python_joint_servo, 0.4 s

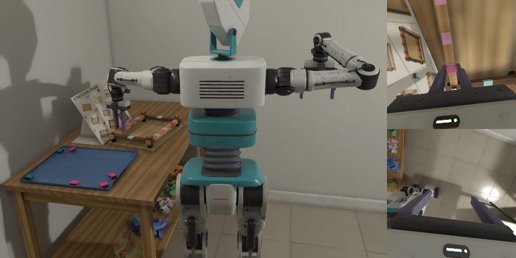R joints 52 93 -30 119 -77 108 -151, 309 -430 1077, 0 0 -100, 0 -100 0, 128. L joints 81 56 -108 42 106 -69 -34, 502 585 825, 1 0 -100, -31 -95 -1, 33. Torso joints 392. Base. Camera -1459 -46 1623, 92 10 -38, 10 -99 -3
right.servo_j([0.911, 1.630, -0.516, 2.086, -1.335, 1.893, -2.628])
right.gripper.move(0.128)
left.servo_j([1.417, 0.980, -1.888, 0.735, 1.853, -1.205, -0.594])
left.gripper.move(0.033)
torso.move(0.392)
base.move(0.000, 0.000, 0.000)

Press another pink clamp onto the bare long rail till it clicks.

right.servo_j([0.912, 1.630, -0.515, 2.085, -1.334, 1.896, -2.628])
left.servo_j([1.408, 0.980, -1.888, 0.737, 1.854, -1.194, -0.592])
left.gripper.move(0.049)
